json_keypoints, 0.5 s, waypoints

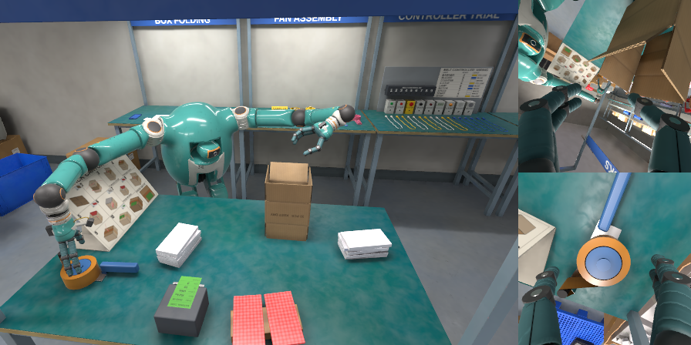R 539 -581 108, 0 2 -100, 100 -9 0, 126, tips 0 -76 145, 12 74 147, -12 74 147. L 560 291 334, -14 -85 -51, 94 5 -33, 67, tips 0 43 145, 12 -41 147, -12 -42 147. Base. Camera 1420 -346 765, -79 40 -46, 46 89 -1
{"right": {"points": [539.2, -584.1, 228.1, 466.3, -574.8, 108.4, 611.9, -587.8, 107.9], "thumb": [0.0, -75.6, 145.3], "index": [11.5, 74.0, 147.1], "middle": [-11.5, 74.3, 146.9]}, "left": {"points": [576.5, 392.6, 395.3, 601.0, 292.9, 319.6, 519.4, 288.6, 348.4], "thumb": [0.0, 42.6, 145.3], "index": [11.5, -40.7, 146.5], "middle": [-11.5, -41.6, 146.6]}, "base": [0.0, 0.0, 0.000]}

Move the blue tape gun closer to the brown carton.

{"right": {"points": [537.6, -591.1, 223.0, 465.0, -583.1, 103.0, 610.5, -596.3, 103.0], "thumb": [0.0, -75.0, 145.0], "index": [11.5, 73.2, 147.3], "middle": [-11.5, 73.6, 147.1]}, "left": {"points": [575.1, 393.3, 394.6, 600.9, 293.5, 319.5, 519.5, 288.2, 348.3], "thumb": [0.0, 43.9, 145.3], "index": [11.5, -41.5, 146.5], "middle": [-11.5, -41.9, 146.6]}, "base": [-0.1, 0.0, 0.000]}
